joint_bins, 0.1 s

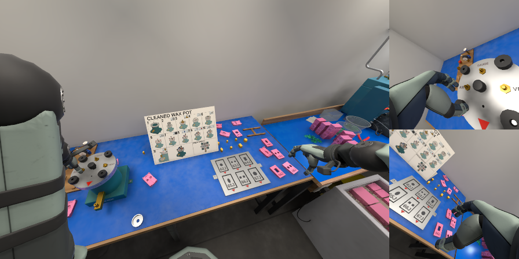R joints 171 77 27 120 65 -3 -61, 443 -364 1077, 0 -1 -100, 98 17 0, 65, tips 13 1 105, 20 78 106, 6 78 106, -8 34 56. L joints 147 -2 -47 125 -6 1 34, 374 495 1041, -1 1 -100, -40 -92 0, 39, tips 12 -13 104, 20 -65 105, 5 -65 105, -8 -34 55. Torso joints 761. Base. Camera 137 5 1501, 74 6 -67, 8 -100 0

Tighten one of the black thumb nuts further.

128 128 128 128 128 128 128 205 128 128 128 128 128 128 128 128 128 128 128 128 123 125 131 125 138 116 153 123 128 128 128 128 128 128 128 128 128 128 128 128 128 128 128 128
